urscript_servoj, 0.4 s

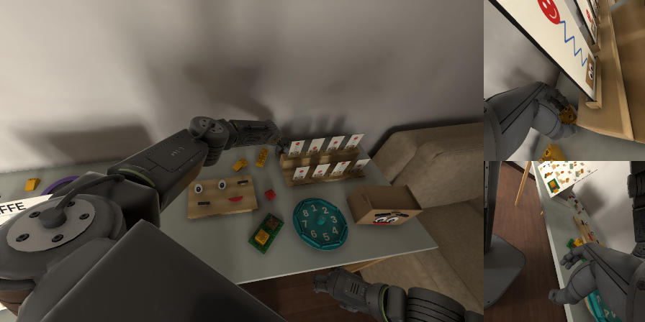R joints 90 60 -137 139 -133 24 -173, 264 -122 846, -1 0 -100, 7 100 0, 47, tips 13 9 104, 20 68 105, 5 69 105, -9 34 55, -18 32 50. L joints 70 19 -104 38 79 -26 22, 697 187 779, 0 0 -100, -98 18 0, 26, tips 12 -18 104, 20 -57 105, 5 -56 105, -8 -34 50, -18 -34 45. Torso joints 741. Base. Head 31 50. Camera 120 39 1406, 55 33 -77, 52 -86 0
servoj([1.5650, 1.0469, -2.3839, 2.4208, -2.3276, 0.4234, -3.0208]) # right
rq_move(108) # right
set_thumb([0.013, 0.009, 0.104]) # right
set_index([0.020, 0.068, 0.105]) # right
set_middle([0.005, 0.069, 0.105]) # right
set_ring([-0.009, 0.034, 0.055]) # right
set_little([-0.018, 0.032, 0.050]) # right
servoj([1.2159, 0.3239, -1.8148, 0.6607, 1.3832, -0.4589, 0.3774]) # left
rq_move(172) # left
set_thumb([0.012, -0.018, 0.104]) # left
set_index([0.020, -0.057, 0.105]) # left
set_middle([0.005, -0.056, 0.105]) # left
set_ring([-0.008, -0.034, 0.050]) # left
set_little([-0.018, -0.034, 0.045]) # left
set_torso([0.741])
set_base([0.000, 0.000, 0.0000])
set_head([0.5414, 0.8778])

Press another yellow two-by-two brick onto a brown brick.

servoj([1.5645, 1.0475, -2.3832, 2.4222, -2.3292, 0.4247, -3.0196]) # right
servoj([1.3823, 0.4805, -1.9002, 0.9865, 1.2961, -0.5343, 0.5596]) # left
rq_move(219) # left
set_thumb([0.015, -0.043, 0.097]) # left
set_index([0.018, -0.045, 0.102]) # left
set_middle([0.005, -0.046, 0.100]) # left
set_ring([-0.008, -0.035, 0.048]) # left
set_little([-0.017, -0.034, 0.044]) # left
